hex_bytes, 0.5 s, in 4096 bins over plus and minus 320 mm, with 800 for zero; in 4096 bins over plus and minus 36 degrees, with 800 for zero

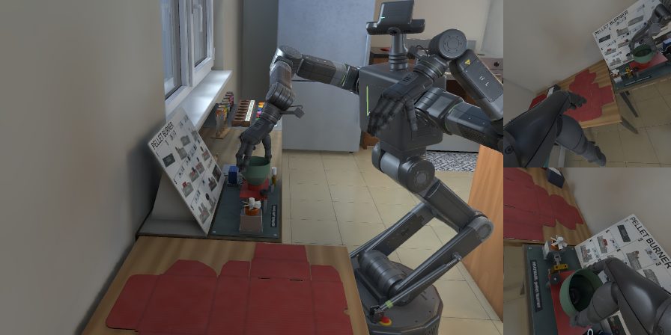R 24 487 1288, -1 100 0, -76 -1 -65, 88, tips 15 -3 125, 24 103 125, 6 96 126, -10 43 56, -22 42 51. L 351 296 1054, 0 100 0, 96 0 28, 96, tips 15 12 123, 21 -106 124, 4 -106 125, -13 -107 122, -28 -104 102. Base. Camera 630, 1 36 93, 100 -2 0

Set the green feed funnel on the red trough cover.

8008028108008008003DD800800800800800800800800800800800800800800800800800800800800800000800800800800800800800800800800800800800800800800800800
